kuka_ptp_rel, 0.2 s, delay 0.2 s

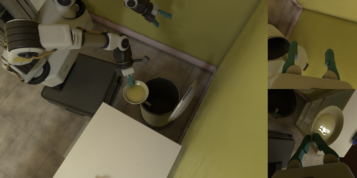R joints 12 34 45 113 113 -58 -147, 460 -80 703, 31 -38 -87, 57 -66 49, 3. L joints 27 22 14 133 7 -23 -101, 489 281 697, 72 17 -67, 65 15 74, 71. Torso joints 407. Camera 658 -389 1497, -20 33 -92, 93 35 -8

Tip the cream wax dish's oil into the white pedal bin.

R: PTP_REL {A1 -5.63, A2 7.40, A3 -1.63, A4 -6.57, A5 -4.17, A6 0.19, A7 -1.18}
R: GRIP(0.0)
